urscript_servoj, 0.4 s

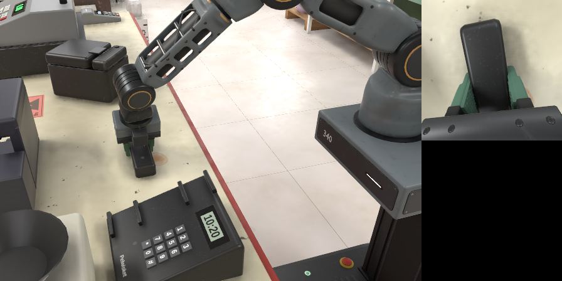R joints 12 56 77 -28 47 97, 596 -183 870, -1 -35 -94, -100 0 1, 41. Torso joints 538. Camera 675 631 1397, -25 -80 -54, -95 30 0
servoj([0.2166, 0.9702, 1.3484, -0.4866, 0.8128, 1.6843])
rq_move(145)
set_torso([0.538])

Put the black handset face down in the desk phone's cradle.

servoj([0.2157, 0.9554, 1.3540, -0.4828, 0.8205, 1.6800])
rq_move(174)
